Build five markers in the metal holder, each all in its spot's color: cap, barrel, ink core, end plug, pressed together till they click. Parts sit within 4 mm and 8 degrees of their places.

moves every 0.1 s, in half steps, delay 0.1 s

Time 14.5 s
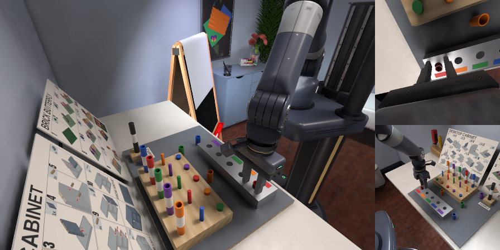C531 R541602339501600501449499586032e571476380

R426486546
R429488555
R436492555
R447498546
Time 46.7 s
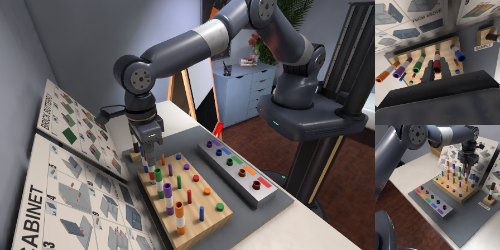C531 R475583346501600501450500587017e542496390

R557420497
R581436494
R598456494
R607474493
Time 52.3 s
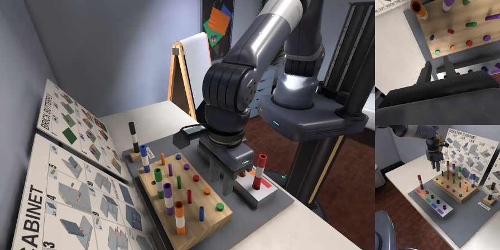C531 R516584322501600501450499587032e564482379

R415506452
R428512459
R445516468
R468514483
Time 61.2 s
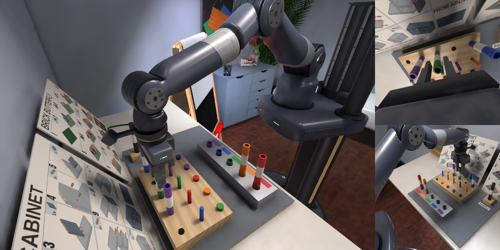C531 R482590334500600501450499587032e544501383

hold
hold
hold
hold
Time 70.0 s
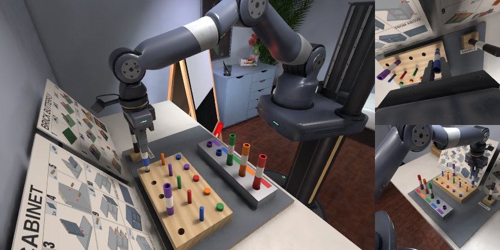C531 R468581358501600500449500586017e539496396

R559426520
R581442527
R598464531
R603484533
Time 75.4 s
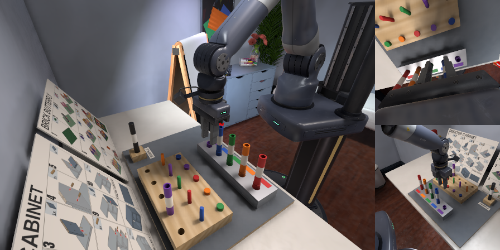C531 R515582364501600501450500587032e566466402

R449490408
R451492407
R451494405
R451498407
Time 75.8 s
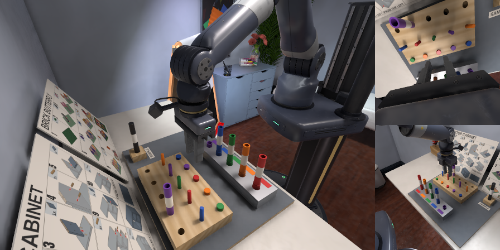C531 R503581344501600501450499587032e559476392

R451506412
R453514424
R461526449
R467536470
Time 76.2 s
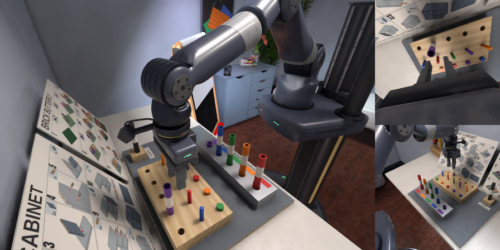C531 R493583325501600501450499587032e552493380

R480532486
R490520495
hold
hold
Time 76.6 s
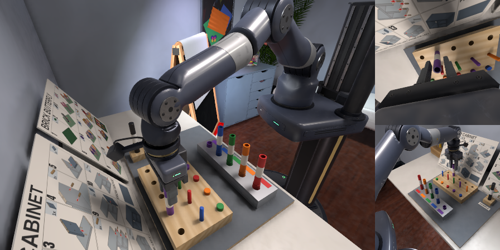C531 R489590322501600501450499587032e548504377

R501498502
hold
R501498502500500500468
R503498501
R503500501
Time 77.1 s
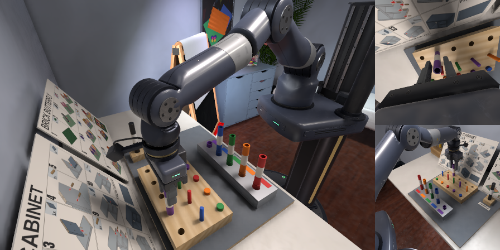C531 R488590322500600501450499587027e547504377

hold
hold
R501482502
R501464504498498501500
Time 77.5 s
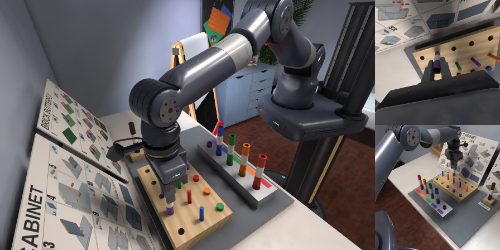C531 R489590322500600501450499587017e547504376

R502440506
R506426510500500500500
R514418531
R525420555
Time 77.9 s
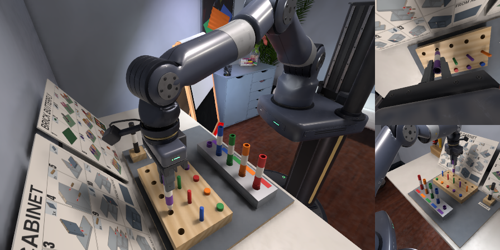C531 R489579323500600500449500586017e549498378

R536434576
R544456590
R546476598
R548486602
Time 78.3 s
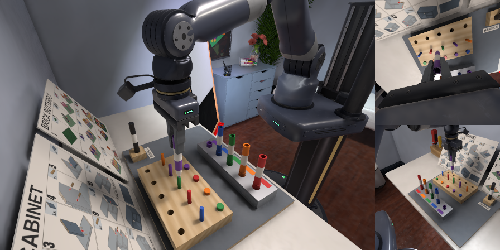C531 R496565338500600500449500586017e557479390

R547498600
R550506601
R550514601
R547520600
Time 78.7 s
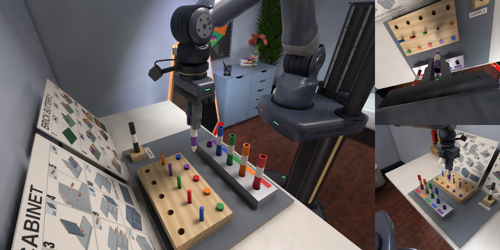C531 R506564360500600500449500586017e567465403

R545526594
R542530587
R534532571
R525532553
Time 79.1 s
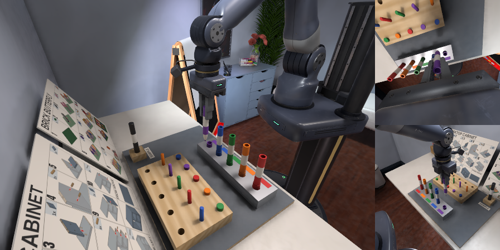C531 R516570380500600500449500586017e573459413

R514528531
R506520515
R502510506
R503504501
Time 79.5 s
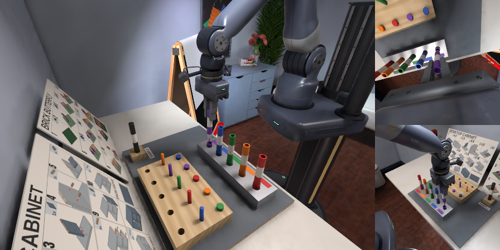C531 R519576388500600500449500586017e573459415

R503502501
R501500502
hold
hold
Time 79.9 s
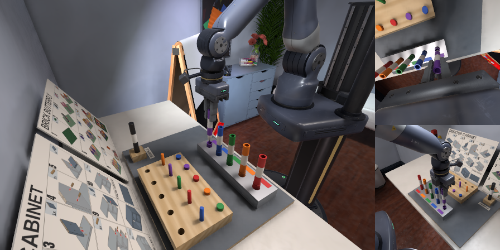C531 R519577388501600500449500586017e573459415

R502506499499502498500
R502514499
R501520502
R501522502
R501522502
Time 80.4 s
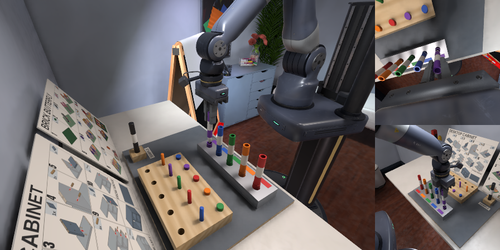C531 R519580387501600500450501587017e571460414

R503522501
R503524501
R503524501
R501526502
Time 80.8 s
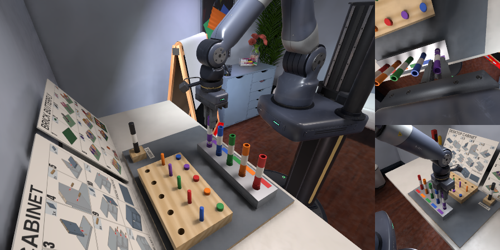C531 R519584388501600500450500587017e568461413

R501522502
R503516501
hold
R503504501
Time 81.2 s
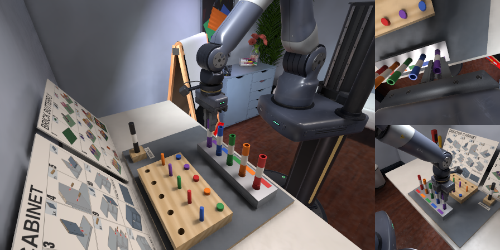C531 R519586388501600500450500587017e567462412

R501494502
R501490502
hold
hold
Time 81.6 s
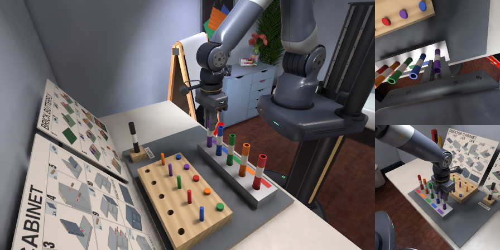C531 R519585388501600500450501587017e568462412

hold
R500502500
R500506500500500500515
hold
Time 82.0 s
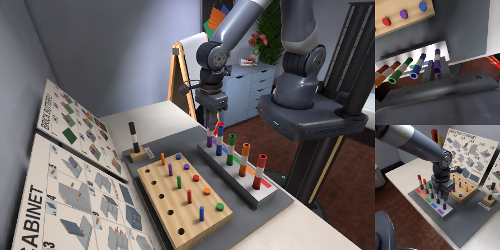C531 R519585387501600500450501587017e567462412

R503500501
R503500501
R501500502
hold
hold
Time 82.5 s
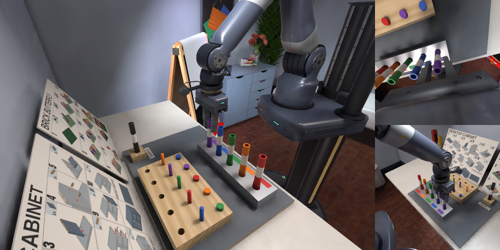C531 R519586387501600500450500587032e567462412

hold
R487494494500500500492
R472490483501500502500
R461488459
R455486438
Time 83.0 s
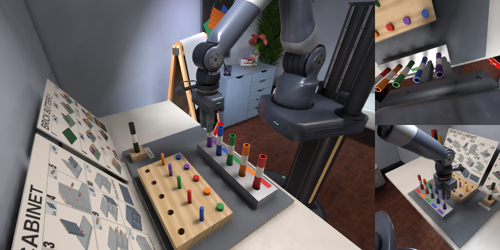C531 R515585384501600501450500587024e566463411

R460490419
R470494406
R477498397
R480502398
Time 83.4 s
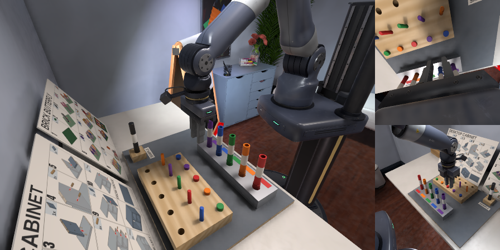C531 R507583365501600501450499587024e561469403

R483508400
R483514400
R485522405
R487530417498498501500
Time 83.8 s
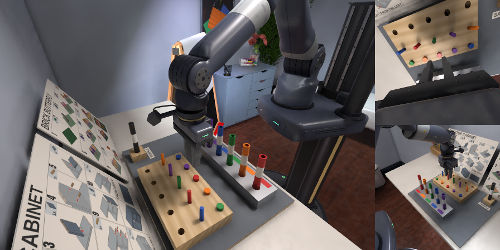C531 R503586343501600501450499587024e557479390

R490534435
R492534456
R497528475
R499518492
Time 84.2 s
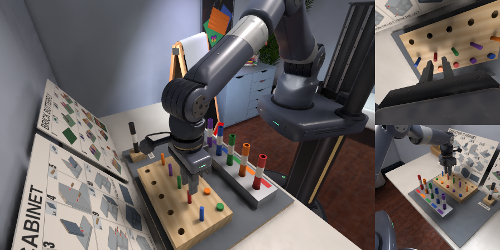C531 R501593330501600501449499586024e553491381

R500508500
hold
hold
hold
R503498503500500500476
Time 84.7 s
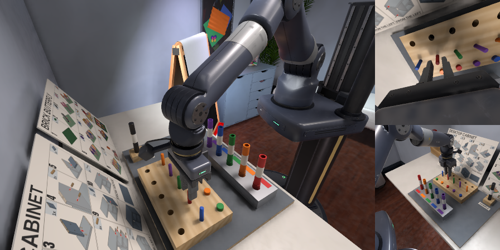C531 R500595329500600501449500586024e553493379

hold
hold
R501498502
hold
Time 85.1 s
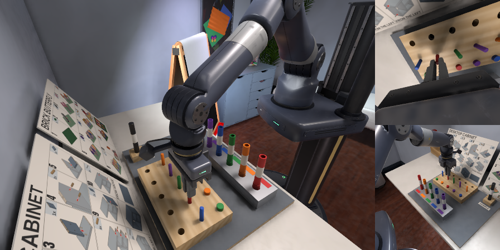C531 R501595329501600501449500586009e553493379

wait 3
R501484502
R501468502
R503454501
R508444503
